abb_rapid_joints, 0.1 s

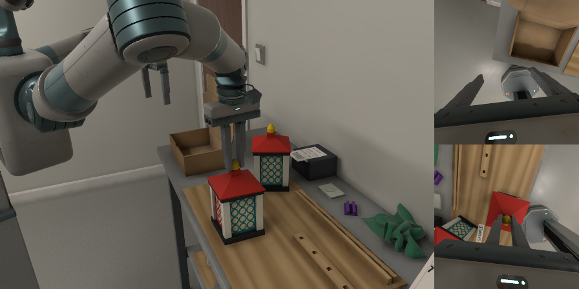R joints -5 118 -3 127 -72 67 138, 403 -471 211, 0 0 -100, -97 25 0, 23. L joints 96 33 -82 112 -81 99 -100, 538 122 238, 0 0 -100, 0 -100 0, 128. Torso joints 701. Base. Camera -146 -1098 633, 57 72 -40, 77 -64 -5
T_ROB_R: MoveAbsJ [-5.0,117.7,-2.8,127.0,-71.8,67.4,138.2], vmax, fine, tool0;
T_ROB_R: g_MoveTo 22.6;
T_ROB_L: MoveAbsJ [96.2,32.8,-81.9,111.8,-80.9,98.7,-99.9], vmax, fine, tool0;
T_ROB_L: g_MoveTo 128.0;
Set_torso [701.3];
Set_base [0.0,0.0,0.0];

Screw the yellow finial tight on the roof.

T_ROB_R: MoveAbsJ [-5.1,117.7,-2.7,127.0,-71.8,67.3,138.3], vmax, fine, tool0;
T_ROB_R: g_MoveTo 36.6;
Set_base [0.0,-0.1,0.0];
